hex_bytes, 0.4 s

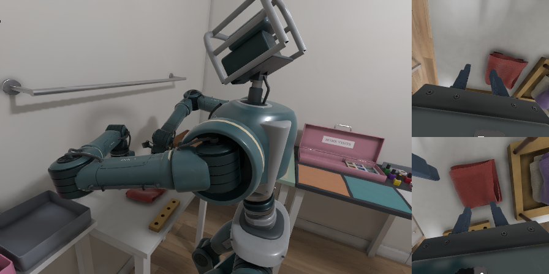R -163 496 732, -15 98 13, 38 -6 92, 44. L -275 487 680, 8 100 -2, 37 -1 93, 44. Base. Camera 586, 4 36 93, 99 -10 0

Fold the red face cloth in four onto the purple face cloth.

8D86D58357037427D49AA7344B971A7FA8AB8009A4800800800
